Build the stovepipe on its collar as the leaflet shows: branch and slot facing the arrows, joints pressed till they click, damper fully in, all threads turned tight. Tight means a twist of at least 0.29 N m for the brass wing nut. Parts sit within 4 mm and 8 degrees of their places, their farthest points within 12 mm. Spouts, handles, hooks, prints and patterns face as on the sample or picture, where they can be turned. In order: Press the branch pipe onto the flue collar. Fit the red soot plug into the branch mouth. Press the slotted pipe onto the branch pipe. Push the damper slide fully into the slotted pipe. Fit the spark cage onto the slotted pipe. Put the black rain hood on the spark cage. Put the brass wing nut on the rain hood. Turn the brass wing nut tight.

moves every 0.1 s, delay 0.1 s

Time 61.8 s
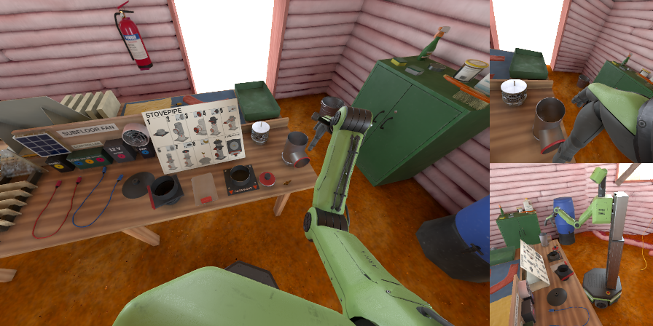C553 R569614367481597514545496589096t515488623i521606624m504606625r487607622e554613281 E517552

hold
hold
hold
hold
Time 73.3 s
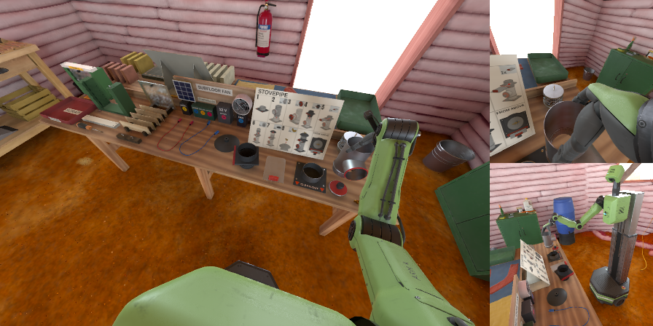C553 R616620361482593531591503541096t515488623i521604625m504598625r488596621e580610273 E517552

Rt500539501 B469497574
B471498569
B474498563
B477498557
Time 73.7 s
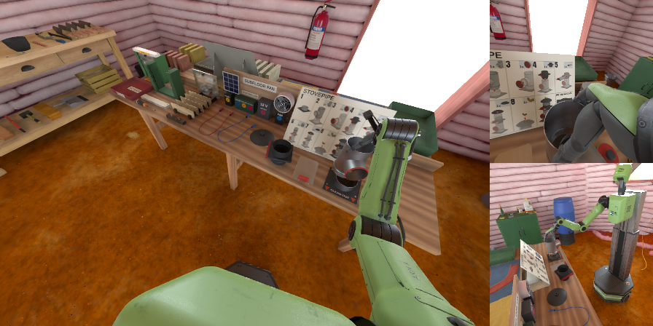C553 R616620361482593531591503541096t515488623i521604625m504598625r488596621e579610274 E517552

R500498500 B479498550
R500498500 B483499541
B487499531
R501498499t500538501i499467504 B491499523
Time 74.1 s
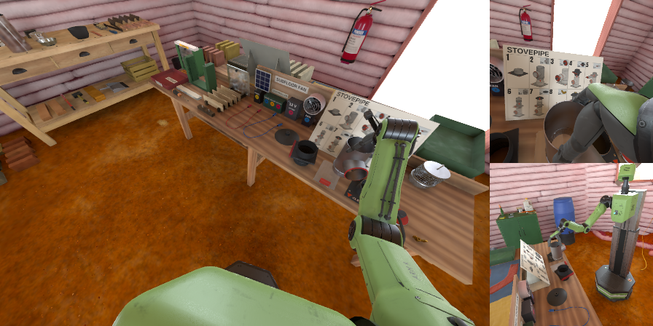C553 R616620361482593531591503541096t515488623i521604625m504598625r488596621e580610274 E517552

B494499514
R501498499
hold
R500498499
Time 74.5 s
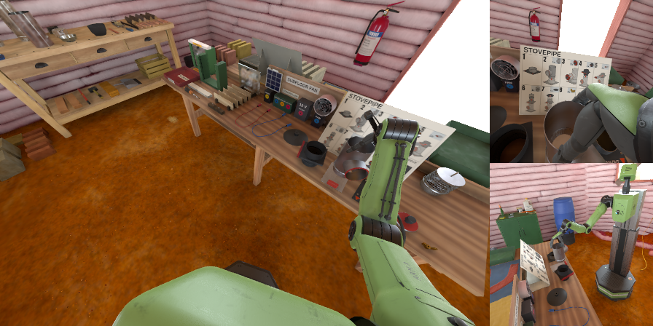C553 R617620361483593531591503541096t515488623i521604625m504598625r488596621e581610273 E517552

hold
hold
hold
hold
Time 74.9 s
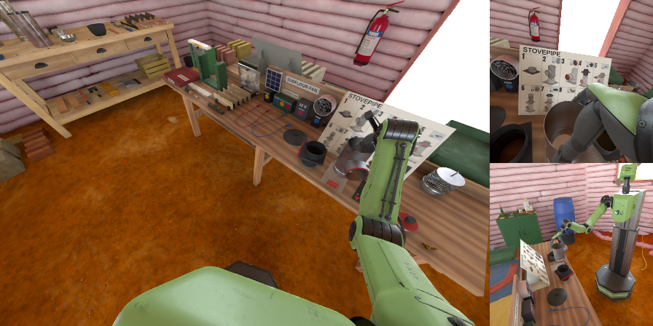C553 R616620361483593531591503541096t515488623i521604625m504598625r488596621e580610273 E517552

hold
B500500500 E495499
E476493
E445484
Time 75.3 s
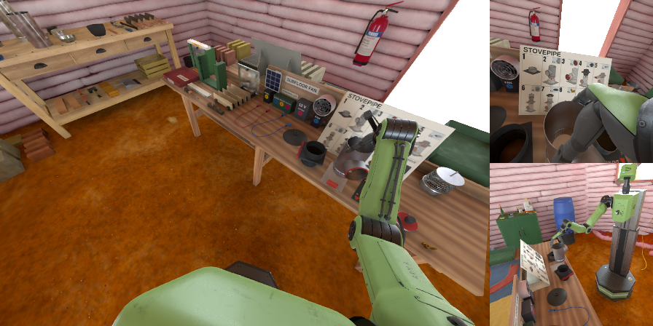C553 R613621364482593531590503543096t515488623i521604625m504598625r488596621e579610275 E516552

E410475
Rt499538502i500466504 E383467
E368464
E369464
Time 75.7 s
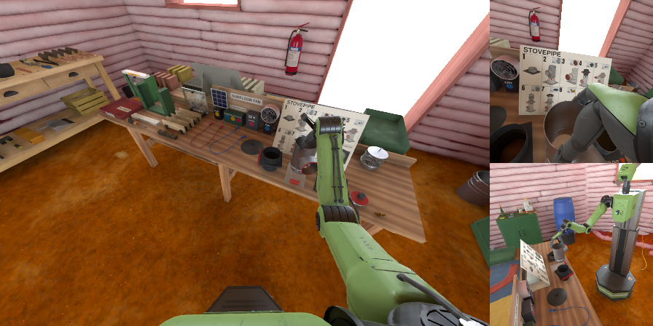C547 R559623393472593523570503572096t515487622i521604625m504598625r488596621e559612298 E495546

E386468
E416476
hold
Ri498465504m500481500
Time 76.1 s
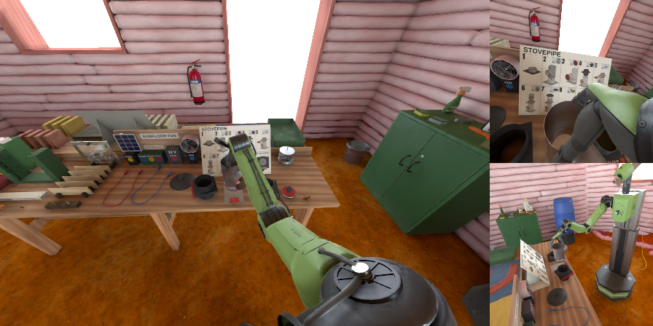C539 R479625401465593508530503595096t514487622i522604625m504598625r488596621e521615316 E468539

hold
hold
hold
hold
